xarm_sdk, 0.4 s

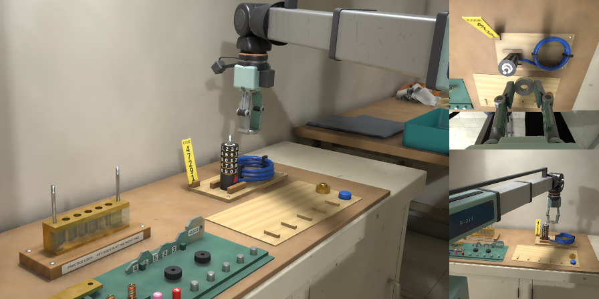R 804 -364 155, 0 -1 -100, 5 -100 1, 37. Base. Camera 159 579 412, 58 -77 -27, -79 -61 4
arm.set_servo_cartesian([803.9, -364.1, 154.7, 179.6, 0.0, 3.0])
arm.set_gripper_position(326)
base.move(0.0, 0.0, 0.0)

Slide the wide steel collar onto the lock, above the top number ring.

arm.set_servo_cartesian([829.8, -327.9, 160.4, 179.8, 0.0, 3.2])
arm.set_gripper_position(256)
